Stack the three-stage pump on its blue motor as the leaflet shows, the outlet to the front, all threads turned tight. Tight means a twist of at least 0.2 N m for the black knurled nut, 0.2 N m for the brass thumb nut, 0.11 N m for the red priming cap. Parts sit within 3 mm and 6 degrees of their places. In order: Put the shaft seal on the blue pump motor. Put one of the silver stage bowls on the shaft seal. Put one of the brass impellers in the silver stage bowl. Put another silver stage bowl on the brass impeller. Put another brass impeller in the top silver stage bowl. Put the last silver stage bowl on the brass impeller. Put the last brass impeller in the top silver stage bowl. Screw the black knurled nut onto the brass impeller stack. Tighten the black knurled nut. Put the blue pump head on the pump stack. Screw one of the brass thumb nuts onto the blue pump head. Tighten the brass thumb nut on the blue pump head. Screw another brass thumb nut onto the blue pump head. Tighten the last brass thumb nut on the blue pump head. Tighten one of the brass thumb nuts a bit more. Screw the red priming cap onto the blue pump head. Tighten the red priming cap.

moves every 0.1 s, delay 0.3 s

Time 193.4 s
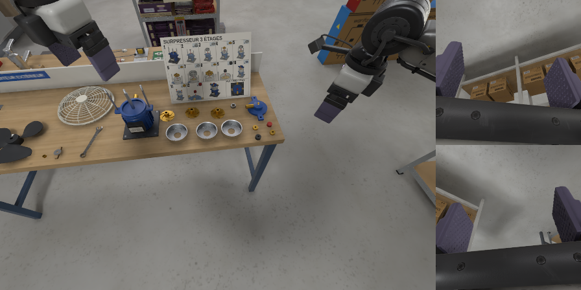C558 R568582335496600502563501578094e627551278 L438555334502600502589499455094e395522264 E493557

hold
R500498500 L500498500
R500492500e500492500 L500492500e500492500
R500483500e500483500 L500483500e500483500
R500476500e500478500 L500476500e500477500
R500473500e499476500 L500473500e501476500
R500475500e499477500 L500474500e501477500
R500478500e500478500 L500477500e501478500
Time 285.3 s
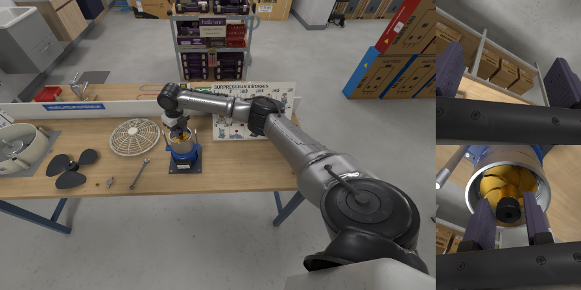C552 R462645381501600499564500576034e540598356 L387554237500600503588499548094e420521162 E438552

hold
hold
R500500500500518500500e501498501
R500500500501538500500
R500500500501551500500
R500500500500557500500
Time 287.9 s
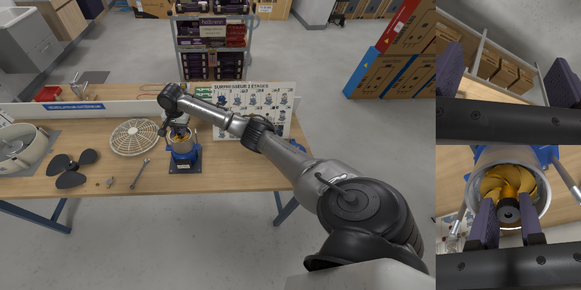C552 R462645381500600499407500536025e535615348 L387554237500600503588499548094e420521163 E438552

R500500501500547499500e494507493
R500500501500535499510
R500500501500519500509
R500500501500506500500
hold
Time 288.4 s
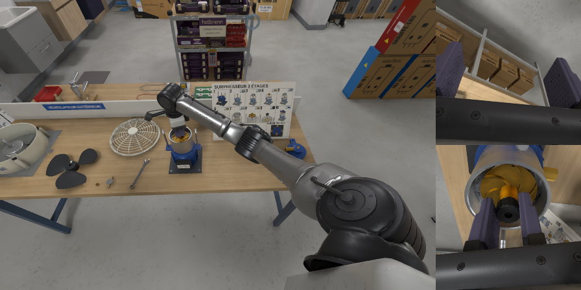C552 R462645381500600500479500598025e532620343 L387554237500600503588499548094e420521163 E438552

hold
hold
hold
hold
R500500500500482500500
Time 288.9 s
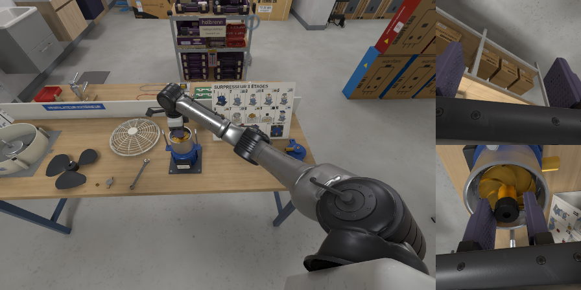C552 R462645381500600500490500599034e531620343 L387554237500600503588499548094e420521162 E438552

R500500500500462500500
R501500500500449500500
R500500500500443500500
R500500500500441500500
R500500500500440500500
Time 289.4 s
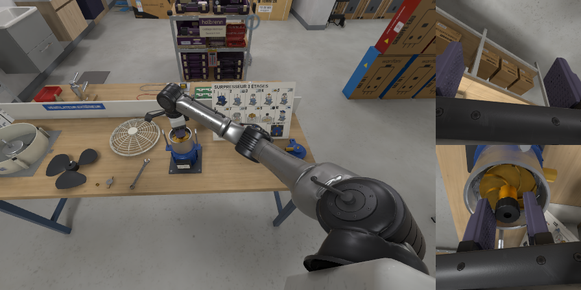C552 R462645381500600500446500584034e533618345 L387554237500600503588499548094e420521163 E438552

R500499500499440500500e507486510
R500499500499440500500
R500499500500440501500
R500500500500440501500
R500500500500440500500
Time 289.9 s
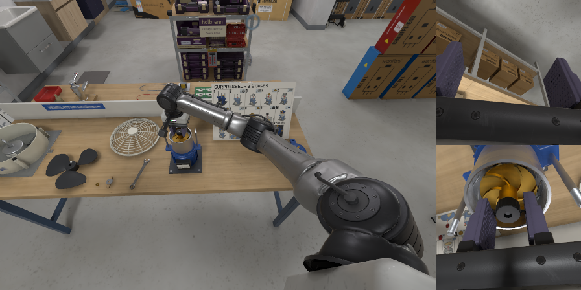C552 R462645381501600500401501489034e537611350 L387554237500600503588499548094e420521163 E438552

R500500500500440500500
R499500500500440500500
R500500500500440500500
R500499500500440500500
R500500500500440500500
